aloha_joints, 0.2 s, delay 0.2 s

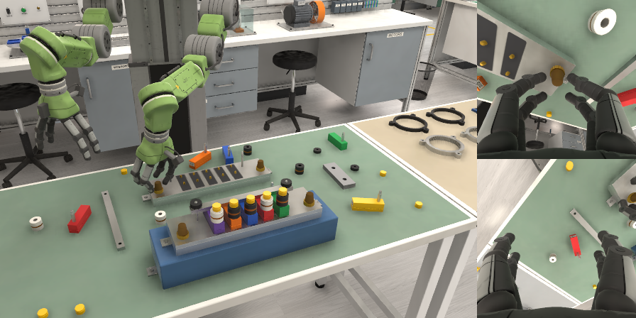R joints 11 -26 80 55 54 -140 -15, 460 -275 164, 0 0 -100, 53 85 0, 126, tips 18 -74 147, 18 74 147, -18 74 147, -18 -74 147. L joints -27 19 31 42 52 -119 -162, 497 -71 57, -17 -14 -98, 64 -77 0, 32, tips 18 24 147, 18 -24 147, -18 -24 147, -18 24 147. Torso joints 783. Base. Camera 1433 -18 680, -84 16 -52, 19 98 0
[-0.470, 0.327, 0.541, 0.741, 0.912, -2.084, -2.823, 0.25, 0.018, 0.024, 0.147, 0.018, -0.024, 0.147, -0.018, -0.024, 0.147, -0.018, 0.024, 0.147, 0.200, -0.448, 1.400, 0.957, 0.949, -2.451, -0.259, 1.00, 0.018, -0.074, 0.147, 0.018, 0.074, 0.147, -0.018, 0.074, 0.147, -0.018, -0.074, 0.147, 0.783, 0.000, 0.000, 0.000]

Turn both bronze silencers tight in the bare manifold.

[-0.456, 0.212, 0.771, 0.773, 1.039, -2.272, -2.561, 0.25, 0.018, 0.024, 0.147, 0.018, -0.024, 0.147, -0.018, -0.024, 0.147, -0.018, 0.024, 0.147, 0.200, -0.449, 1.401, 0.957, 0.949, -2.451, -0.259, 1.00, 0.018, -0.074, 0.147, 0.018, 0.074, 0.147, -0.018, 0.074, 0.147, -0.018, -0.074, 0.147, 0.783, 0.000, 0.000, 0.000]
